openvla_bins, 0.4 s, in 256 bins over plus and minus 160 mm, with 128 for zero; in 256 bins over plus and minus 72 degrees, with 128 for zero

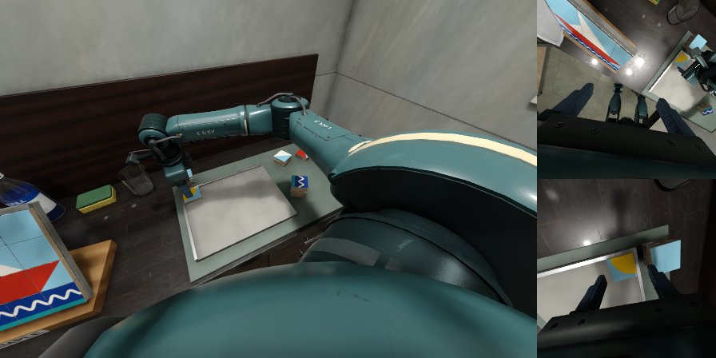R -263 17 567, -6 59 81, -45 -74 50, 72. L -391 -16 188, 0 70 72, 71 -51 49, 110. Base. Head -45 46. Camera 499, 0 -69 -72

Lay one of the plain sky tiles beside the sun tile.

103 93 153 117 131 123 167 128 128 128 128 128 128 255 128 128 128 128 128
